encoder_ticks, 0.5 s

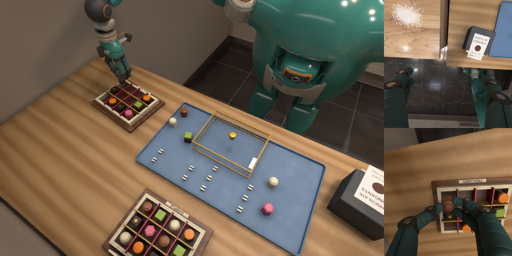R joints 86 118 -73 102 108 -73 -77, 403 -541 74, 1 0 -100, 13 99 0, 16, tips 0 -18 145, 12 16 146, -12 15 147. L joints 115 119 -54 110 -61 115 -62, 341 440 295, 0 0 -100, 0 -100 0, 126, tips 0 75 145, 12 -74 147, -12 -74 147. Torso joints 365. Base. Camera 816 25 614, -51 -32 -80, -52 85 -1
3023,3387,1221,3207,3282,1217,1170,16,0,-18,145,12,16,146,-12,15,147,3352,3398,1438,3300,1357,3358,1345,126,0,75,145,12,-74,147,-12,-74,147,365,0,0,2048

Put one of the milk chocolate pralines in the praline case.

3001,3371,1203,3209,3270,1259,1177,2,0,-15,144,12,14,145,-12,12,146,3352,3398,1438,3300,1357,3358,1344,126,0,75,145,12,-74,147,-12,-74,147,365,0,0,2048
